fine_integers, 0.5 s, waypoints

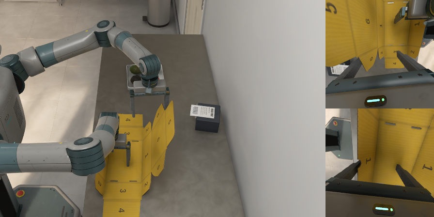R 503 -29 15, -1 0 -100, 100 -1 -1, 127. L 662 119 180, 1 0 -100, -99 -12 -1, 128. Base. Camera 658 -1040 1316, 4 72 -69, 100 -1 4
50326,-2886,1526,-22292,-22078,106,12700,66197,11855,17961,-23410,20850,-203,12800,0,0,0

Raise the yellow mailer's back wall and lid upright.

50299,-2955,874,-22136,-22013,349,12781,60506,12410,19946,-22640,21807,-61,12800,-30,-42,-2
